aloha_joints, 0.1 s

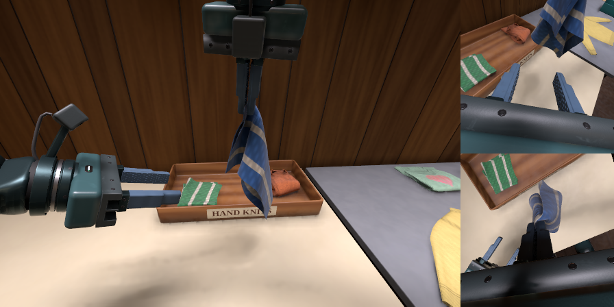R joints 139 20 -94 86 -58 100 85, 405 -50 1143, 25 0 -97, -28 -96 -7, 2. L joints 105 73 -88 141 93 -32 14, 373 84 1017, 44 -80 -41, -88 -48 0, 51. Torso joints 255. Base. Camera 120 -6 1211, 88 -6 -47, -7 -100 0
[1.837, 1.277, -1.533, 2.454, 1.630, -0.556, 0.240, 0.46, 2.423, 0.349, -1.639, 1.505, -1.010, 1.743, 1.478, 0.02, 0.255, 0.000, 0.000, 0.000]

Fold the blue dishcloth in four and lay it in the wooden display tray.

[1.837, 1.277, -1.533, 2.453, 1.632, -0.556, 0.238, 0.46, 2.423, 0.349, -1.639, 1.506, -1.010, 1.743, 1.477, 0.01, 0.255, 0.000, 0.000, 0.000]
